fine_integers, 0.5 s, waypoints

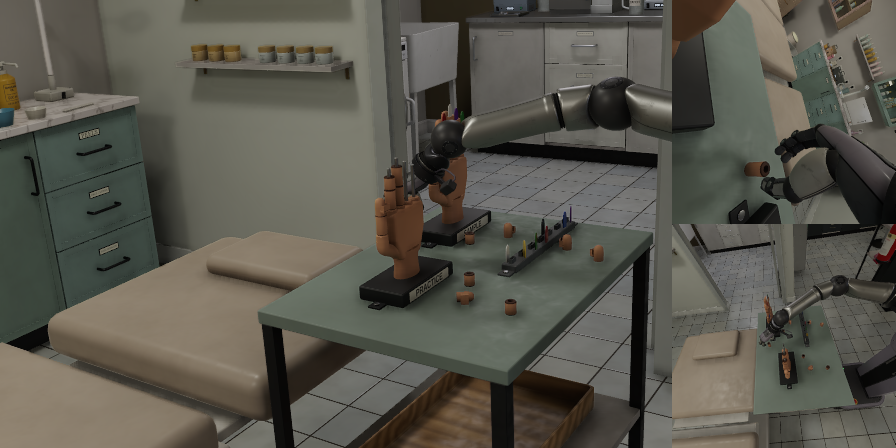R 697 -170 915, 10 -22 -97, 90 44 0, 30, tips 12 18 105, 20 61 105, 5 61 106, -8 34 55. Base. Camera -180 1204 1468, 57 -76 -31, -81 -58 -8
69690,-16994,91492,15492,24903,-1928,2982,1205,1813,10492,1989,6058,10498,506,6050,10551,-827,3361,5502,0,0,0

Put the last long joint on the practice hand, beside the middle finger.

69648,-17042,89257,15483,24892,-1916,2942,1217,1814,10496,1986,6026,10498,503,6056,10548,-829,3396,5426,-14,-3,-5
